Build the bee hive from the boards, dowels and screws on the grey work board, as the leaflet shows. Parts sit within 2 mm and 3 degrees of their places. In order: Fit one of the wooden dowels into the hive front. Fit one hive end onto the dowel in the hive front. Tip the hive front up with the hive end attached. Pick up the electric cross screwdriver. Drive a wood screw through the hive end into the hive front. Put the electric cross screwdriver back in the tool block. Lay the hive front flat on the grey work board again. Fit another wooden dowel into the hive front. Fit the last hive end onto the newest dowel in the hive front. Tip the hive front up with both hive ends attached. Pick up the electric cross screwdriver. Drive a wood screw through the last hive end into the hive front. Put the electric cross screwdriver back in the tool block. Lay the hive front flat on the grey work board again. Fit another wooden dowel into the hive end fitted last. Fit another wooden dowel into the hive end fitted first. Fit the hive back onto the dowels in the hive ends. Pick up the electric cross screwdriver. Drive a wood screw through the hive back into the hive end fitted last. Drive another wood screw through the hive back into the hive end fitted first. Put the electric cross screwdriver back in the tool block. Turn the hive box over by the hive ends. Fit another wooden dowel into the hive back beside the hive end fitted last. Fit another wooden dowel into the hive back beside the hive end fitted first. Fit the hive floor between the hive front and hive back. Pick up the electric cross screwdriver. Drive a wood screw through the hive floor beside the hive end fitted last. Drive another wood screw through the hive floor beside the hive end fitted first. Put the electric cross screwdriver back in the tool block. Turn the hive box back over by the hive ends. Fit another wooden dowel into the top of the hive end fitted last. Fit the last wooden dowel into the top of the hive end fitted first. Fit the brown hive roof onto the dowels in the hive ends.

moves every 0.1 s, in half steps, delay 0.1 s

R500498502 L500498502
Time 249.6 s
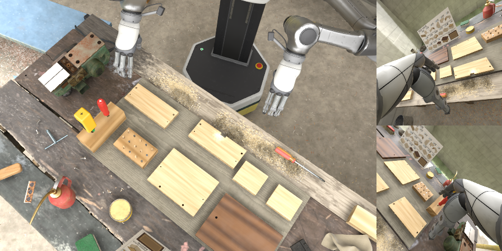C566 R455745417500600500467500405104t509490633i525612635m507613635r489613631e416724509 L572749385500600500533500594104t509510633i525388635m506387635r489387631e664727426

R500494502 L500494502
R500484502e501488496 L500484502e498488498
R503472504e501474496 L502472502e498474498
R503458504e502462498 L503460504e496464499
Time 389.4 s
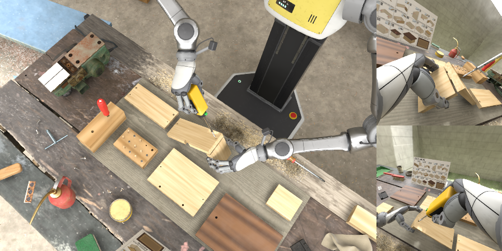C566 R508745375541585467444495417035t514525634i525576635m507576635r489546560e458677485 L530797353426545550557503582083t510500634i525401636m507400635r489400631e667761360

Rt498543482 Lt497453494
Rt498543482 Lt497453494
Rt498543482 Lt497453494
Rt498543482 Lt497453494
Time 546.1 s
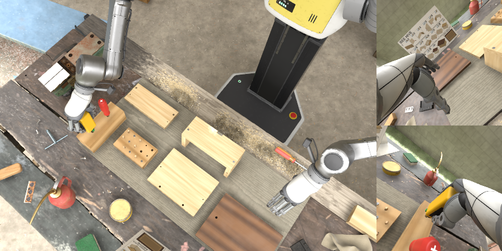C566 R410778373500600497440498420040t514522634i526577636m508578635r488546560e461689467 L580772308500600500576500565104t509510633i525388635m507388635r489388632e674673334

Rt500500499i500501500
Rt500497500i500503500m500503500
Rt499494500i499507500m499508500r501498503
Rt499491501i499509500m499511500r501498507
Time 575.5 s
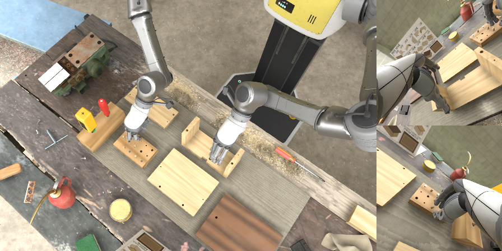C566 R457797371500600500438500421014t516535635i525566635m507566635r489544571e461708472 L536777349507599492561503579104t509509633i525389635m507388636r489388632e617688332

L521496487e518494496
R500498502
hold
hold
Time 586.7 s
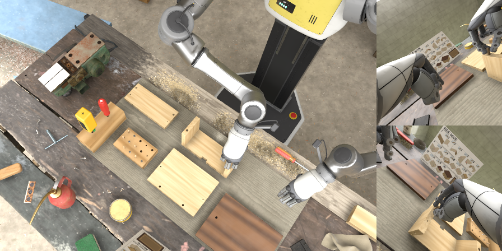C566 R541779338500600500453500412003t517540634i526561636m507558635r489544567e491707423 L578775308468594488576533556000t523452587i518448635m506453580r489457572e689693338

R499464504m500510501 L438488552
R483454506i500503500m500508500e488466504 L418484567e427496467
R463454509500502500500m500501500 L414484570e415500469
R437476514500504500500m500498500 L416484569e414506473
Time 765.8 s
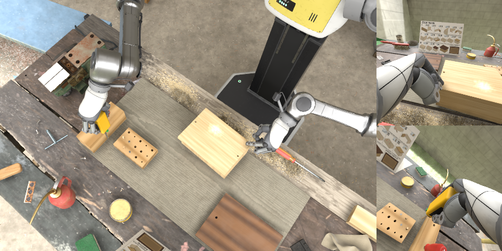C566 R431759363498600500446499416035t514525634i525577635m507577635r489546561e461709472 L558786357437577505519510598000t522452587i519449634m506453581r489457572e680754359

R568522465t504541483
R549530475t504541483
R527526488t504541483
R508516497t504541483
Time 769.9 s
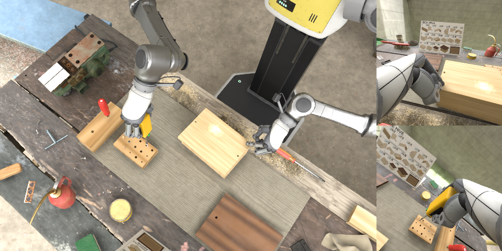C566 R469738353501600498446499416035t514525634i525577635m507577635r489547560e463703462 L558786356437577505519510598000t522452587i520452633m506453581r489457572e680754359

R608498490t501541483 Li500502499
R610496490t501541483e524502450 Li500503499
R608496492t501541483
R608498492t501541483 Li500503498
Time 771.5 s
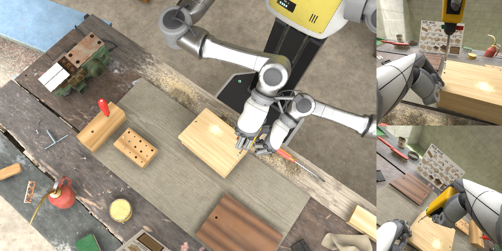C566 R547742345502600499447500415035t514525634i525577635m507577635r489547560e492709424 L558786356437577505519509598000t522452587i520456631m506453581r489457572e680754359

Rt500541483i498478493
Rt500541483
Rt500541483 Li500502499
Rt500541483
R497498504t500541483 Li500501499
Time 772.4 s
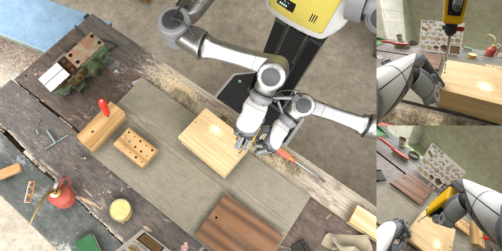C566 R546743345502600499447500415035t514525634i526577635m507577635r489547560e491710424 L558786356437578505519509598000t522452587i520456630m506453581r489457572e680754359

Rt500541483
R501498504t500541483
R501502504t500541483
R501504506500502502500t500541483
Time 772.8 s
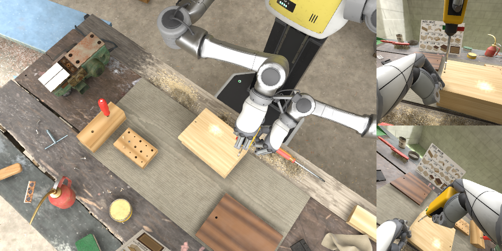C566 R547743346502600499447500415035t514525634i526577635m507577635r489547560e492710424 L558786356437578505519509598000t522452587i520457631m506453581r489457572e680754359

R501504506t500541483 Li500499500
R501504504t500541483
R499504504498500500500t500541483
R499506504t500541483
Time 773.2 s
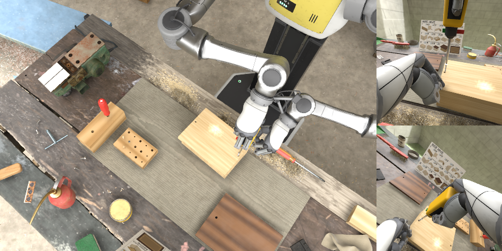C566 R547744346501600499446500416035t514525634i526577635m507577635r489547560e492711424 L558786356437578505519509598000t522452587i520457631m506453581r489457572e680754359

R498506502t500541483
R500512502t500541484 Li500501500
R500518502t500541484e500506502
R499524504t500541484e500506502 Li500502499
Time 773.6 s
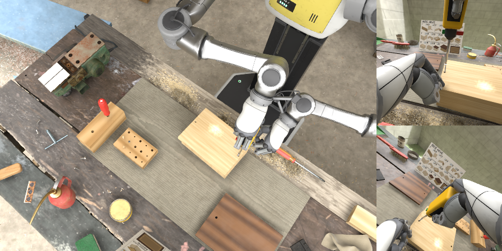C566 R547745346501600497446498416035t514525634i526577635m507577635r489547560e492712425 L558786356437578505519509598000t522452587i520456631m506453581r489457572e680754359

R496524503t500541483i498479494
R498512502t500541483
Rt500541483
Rt500541483
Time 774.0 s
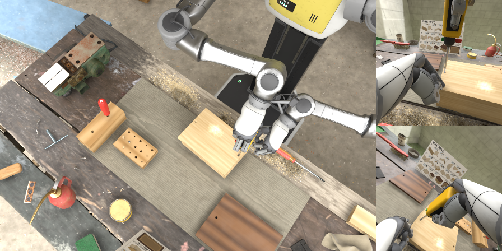C566 R547749346501600498446499416035t514525634i527576635m507577635r489547560e492713425 L558787356437578505519509598000t522452587i520457630m506453581r489457572e680754359

Rt500541483
R498502502t500541483 Li500501500
Rt500541484
R498506502t500541484 Li500501500
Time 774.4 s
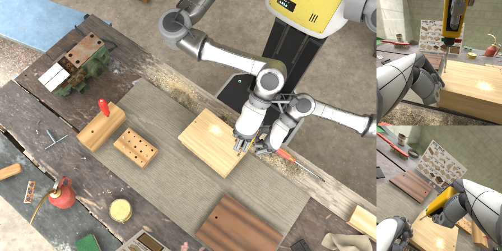C566 R547749346501600498446499416035t514525633i527576635m507577635r489547560e492713425 L558787356437578505519509598000t522452587i520457630m506453581r489457572e680754359

R498510502t500541483
R498516502t500541483
R498522502t500541483
R498524502t500541484 Li500500499
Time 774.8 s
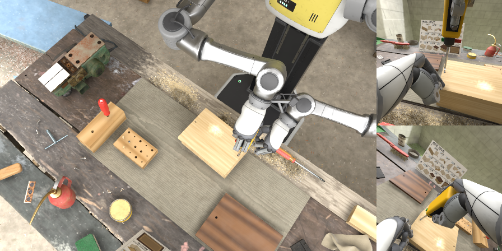C566 R547750346501600498446499416035t514525633i527576635m507577635r489547560e492714425 L558786356437578505519509598000t522452587i520457631m506453581r489457572e680754359

R498526502t505541483i496478493 Li499500500
R498528502t505541483
R498530502t505541483 Li500501500
Rt505541483m499480492
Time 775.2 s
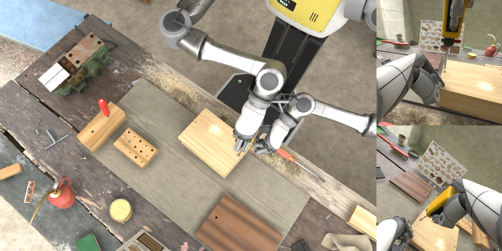C566 R547750346501600497446498416035t514525633i525576635m507577634r489547560e492714425 L558786356437577505519509598000t522452587i520456631m506453581r489457572e680754359

Rt505541484
Rt505541484 Li499500500
Rt505542484 Li499499500
Rt505542484
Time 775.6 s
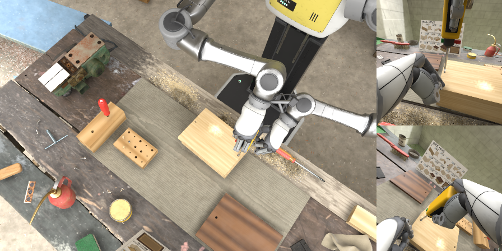C566 R547751346501600497447498415035t514525633i525576635m507577634r489547560e492714426 L558786356437577505519509598000t522452587i520457631m506453581r489457572e680754359

R498528502t505542484 Li499498501
Rt505542484
R497528504t505542484
R496530503t505542484
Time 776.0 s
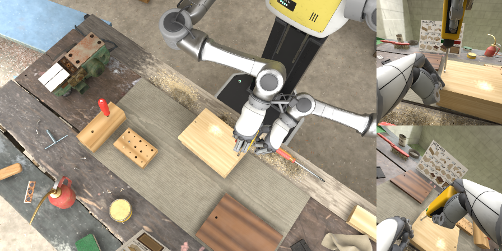C566 R547751346501600497447498415035t514525633i525576635m507577634r489547560e492715426 L558786356437578505519509598000t522452587i520456631m506453581r489457572e680754359

R496530503t505541484
Rt505542484 Li499497501
R497528504t505542484
R497528504t505542484 Li499496501
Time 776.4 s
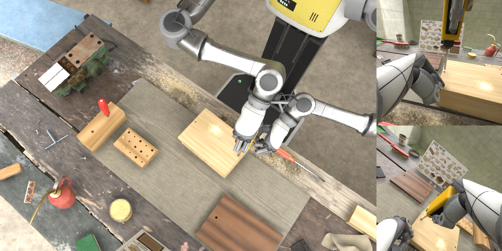C566 R547751346501600497447498415035t514525633i525576635m507577634r489547560e492715426 L558786356437578505519509598000t522452587i520456631m506453581r489457572e680754359

R496530503t505541484
Rt505541484
Rt505542484
Rt505542484
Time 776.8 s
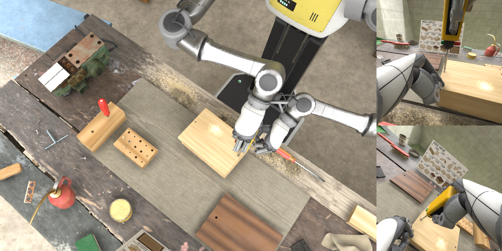C566 R547752346501600497447498415035t514525633i525576635m507577634r489547560e492715426 L558786357437578505519509598000t522452587i520455631m506453581r489457572e679754359

Rt505542484 Li499498501
Rt505542484
Rt505542484 Li499499501
R497528504t505542484 Li499500501
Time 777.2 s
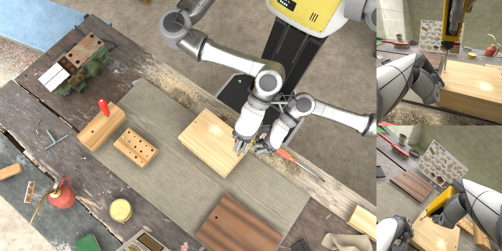C566 R547752346501600497447498415035t514525633i525576635m507577634r489547560e492715426 L558786356437578505519509598000t522452587i520455631m506453581r489457572e679754359

Rt505542484 Li499500500
R496528503t505542484
R496528503t505541484 Li500500499
R497530504t505542484 Li499499500
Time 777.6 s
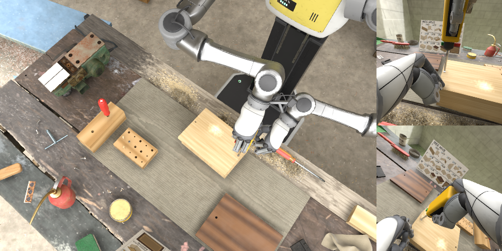C566 R547753346501600497447498415035t514525633i526576635m507577634r489547560e492716426 L558786356437578505519509598000t522452587i520456631m506453581r489457572e679754359

Rt505542484
R499530504t505542484 Li499500500
R498530502t505542484 Li500501500
Rt505541484
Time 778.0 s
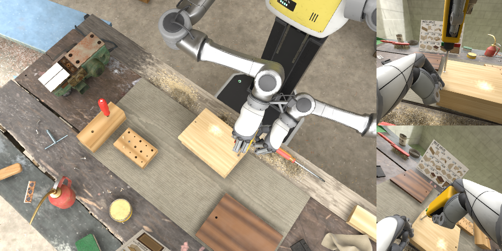C566 R547753346501600497447498415035t514525633i526576635m508577634r489547560e492716426 L558786356437578505519509598000t522452587i520456631m506453581r489457572e679754359

Rt505542484 Li500502500
Rt505542484 Li500502499
Rt505542484
Rt505542484 Li500501499
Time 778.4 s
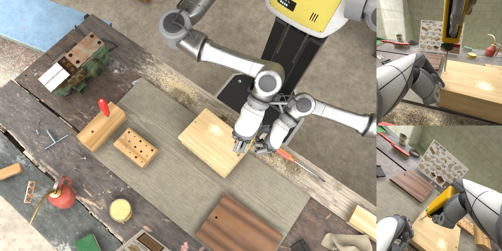C566 R547753346501600497447498415035t514525633i526576635m508577634r489547560e492716426 L558786356437578505519509598000t522452587i520457631m506453581r489457572e679754359

R497528504t505542484 Li500501500
R497530504t505542484
Rt505542484
R496530503t505541484 Li500501499
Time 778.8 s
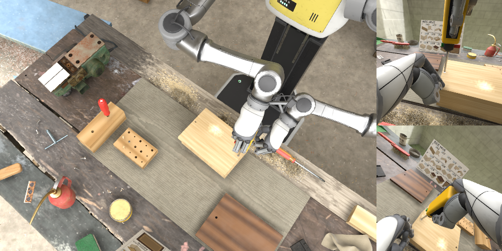C566 R547754346501600497447498415035t514525633i526576635m508577634r489547560e491716427 L558786356437578505519509598000t522453587i520457631m506453581r489457572e679754359

R496530503t505542484i497479494
R496532503t505542484 Li499500500
Rt505542484 Li499499500
Rt505542484 Li499498501
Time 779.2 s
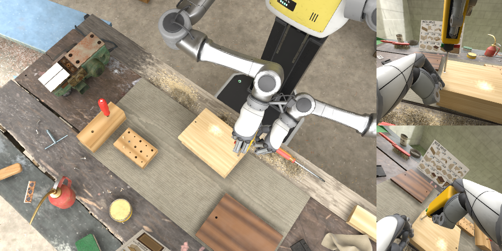C566 R547754346501600497448498415035t514525633i526576635m508577634r489547560e491716427 L558786356437578505519509598000t522452587i520457631m506453581r489457572e679754359

Rt505542484
Rt505541484
Rt505541484 Li499498501
Rt505541484
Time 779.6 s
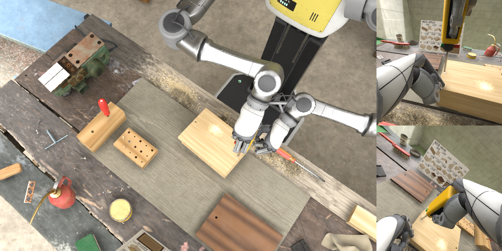C566 R547754346501600497448498415035t514525633i526576635m508577634r489547560e491716427 L558786356437578505519509598000t522452587i520456631m506453581r489457572e679754359

Rt505541484 Li499497501
R497530504t505541484
R497516504t505541484 Li499496501
R496500503t505541484
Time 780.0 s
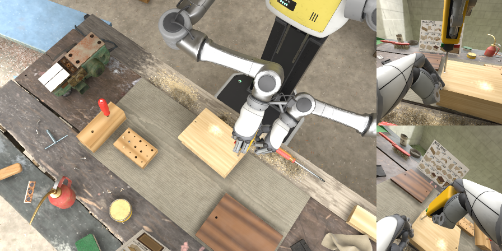C566 R547754347501600497448498415035t514525633i526576635m508577634r489547560e491716427 L558786356437578505519509598000t522452587i520456631m506453581r489457572e679754359

R498484500t505541484
R500470502t505541484
R501466504t504541484 Li498496502
R501476506t504541484
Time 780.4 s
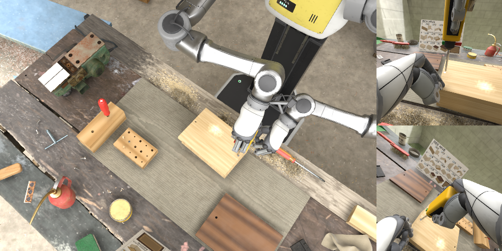C566 R546750346501600498446499416035t514525633i526577635m507577634r489547560e492714426 L558787356437578505519509598000t522452587i520457630m506453581r489457572e680754359

R499486504t504541484 Li499497502
R498494502t504541484
Rt504541484 Li499498501
Rt504541484
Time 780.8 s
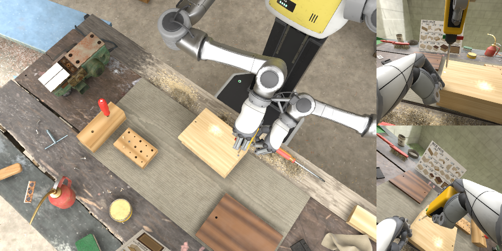C566 R546748347501600498446499416035t514525633i526577635m507577634r489547560e492713425 L558786356437578505519509598000t522452587i520457630m506453581r489457572e680754359

Rt504541484
Rt504541484
Rt504541484
Rt504541484
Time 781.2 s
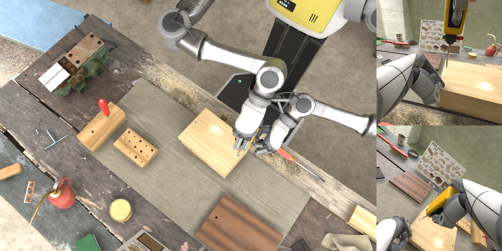C566 R546748347501600498446499416035t514525633i526577635m507577634r489547560e492713425 L558787356437578505519509598000t522452587i520457630m506453581r489457572e680754359

R484488504t504541484 Li499498501
R461474509t504541484
R435474515t503541484e458482534
R414486519t503541484e444484552 Li499498501
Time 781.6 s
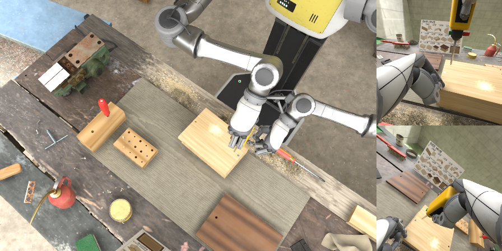C566 R541745347501600498446499416035t514525633i526577635m507577634r489547560e489712427 L558787356437578505519509598000t522452587i520457630m506453581r489457572e680754359

R402496521t503541484
R400498521t503541484
R400498521t503541484
R402496521t503541484 Li499499501
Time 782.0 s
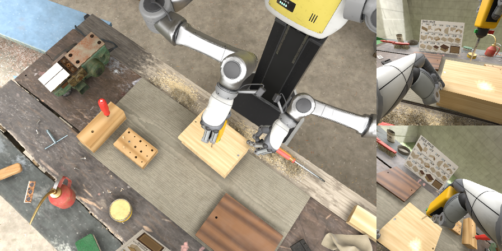C566 R520744351501600498446499416035t514525633i525577635m507577634r489547560e477710440 L558787356437578505519509598000t522452587i520457630m506453581r489457572e680754359

R402498521t503541484e460488562
R400498521500500500500t503541484
R400496521t503541484 Li499498501
R400498521t503541484
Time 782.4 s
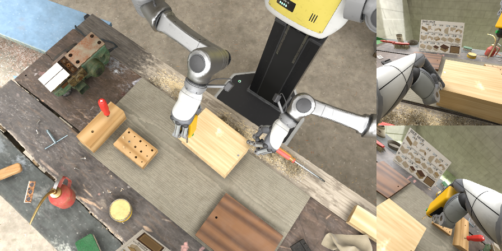C566 R496744356501600499446500416035t514525633i525577635m507577634r489547560e467708457 L558786356437578505519509598000t522452587i520458631m506453581r489457572e680754359

R402496519t503541484 Li499497501
R402498519t503541484
R402498519t503541484e482486547 Li499496502
R402504521t502541484e485488540 Li499496502
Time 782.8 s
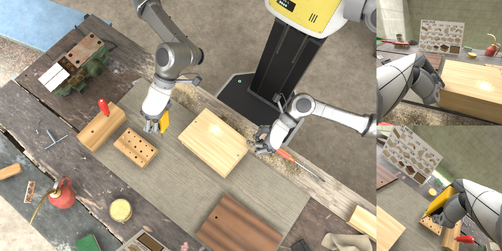C566 R476744359502600499447500416035t514525633i525577635m507577634r489547560e463707466 L558786356437578505519509598000t522452587i520457630m506453581r489457572e680754359

R406516520t502541484e489496538
R412534518t502541484
R419550517t502541484 Li498495502
R429562515t502541484 Li498494502
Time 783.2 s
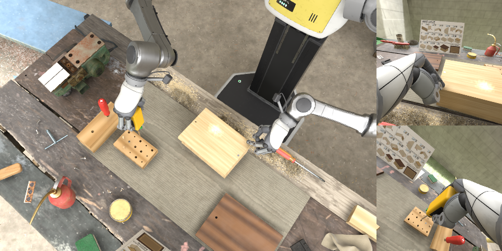C566 R456750363502600499447500416035t514525633i525577635m507577634r489547560e460705474 L558786356437578505519509598000t522452587i520457631m506453581r489457572e680754359

R443566512t502541484
R463564509t502541484
R482548504t502541484 Li498494503
R496528503t502541484
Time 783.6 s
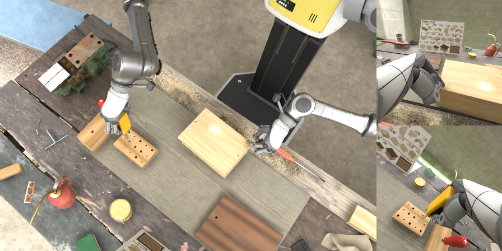C566 R445765366502600499446500416035t514525633i525577635m507577634r489547560e461713477 L558786356437578505519509598000t522452587i520457631m506453581r489457572e680754359

R502510500t502541483 Li498495502
Rt502541483
Rt502541484 Li498494502
R500498502t501541484
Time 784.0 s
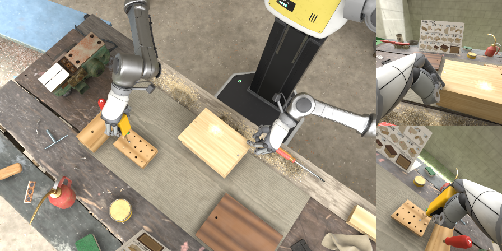C566 R445767365501600498446499416035t514525633i525577635m507577634r489547560e461714477 L558786356437578505519509598000t522452587i520456630m506453581r489457572e680754359

Rt501541484
Rt501541483 Li498495502
R502496500t501541483 Li499496502
R504496499t501541483
R504496499t501541484 Li499497502
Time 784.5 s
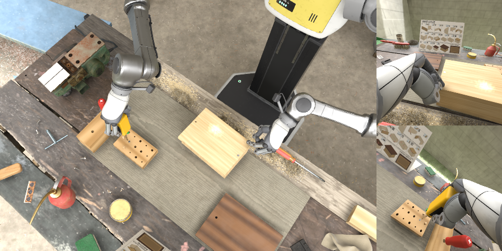C566 R445767366501600498446499416035t514525633i525577635m507577634r489547560e461714477 L558786356437578505519509598000t522452587i520456630m506453581r489457572e680754359

Rt501541484 Li499497502
Rt501541483 Li499498501
Rt501541483
R502498500t501541483 Li499497501
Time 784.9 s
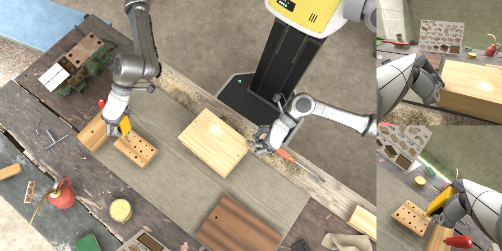C566 R445767365501600498446499416035t514525633i525577635m507577634r489547560e461714477 L558786356437578505519509598000t522452587i520457630m506453581r489457572e680754359

R502506502500498498500t501541483
R503510504t501541483
R501508504t500541484
R500504502t500541484
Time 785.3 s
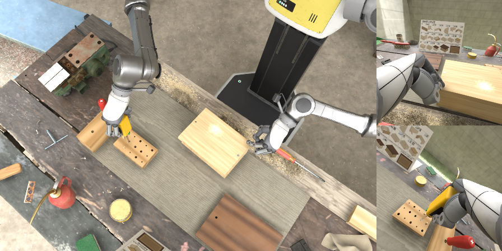C566 R445769366502600498447500415035t514525633i525577635m507577634r489547560e462715478 L558787356437578505519509598000t522452587i520457630m506453581r489457572e680754359

R502504500t500541483 Li499498501
R502502500t500541483
R502502502t500541483
R500502502t500541483 Li499499501
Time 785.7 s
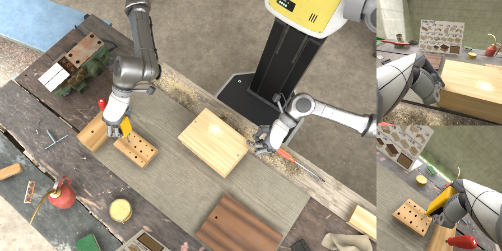C566 R445770365502600498447500415035t514525633i525577635m507577634r489547560e462716478 L558787356437578505519509598000t522452587i520457630m506453581r489457572e680754359

R500502502t500541484
R502504502t500541484
Rt500541484
R500504502t500541483
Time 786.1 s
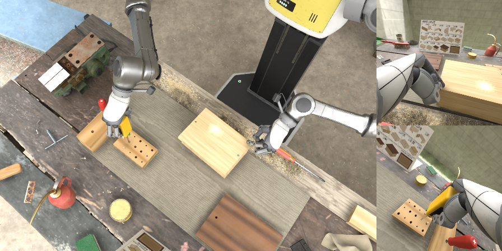C566 R445770366502600498447499415035t514525633i525577635m507577634r489547560e462716477 L558786356437578505519509598000t522452587i520457631m506453581r489457572e680754359

Rt500541483 Li499498501
Rt500541484 Li499497501
Rt499541484
Rt499541484 Li499496501
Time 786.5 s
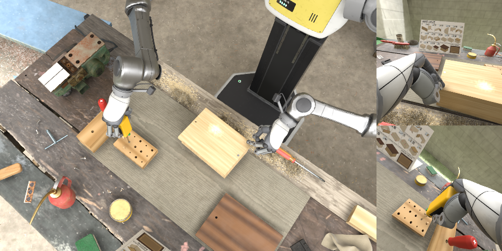C566 R445770366502600498447499415035t514525633i525577635m507577634r489547560e462716477 L558786356437578505519509598000t522452587i520457631m506453581r489457572e680754359

R500500502t499541483
R500496502t499541483
R502490502t499541483 Li499497502
R502480502t499541484
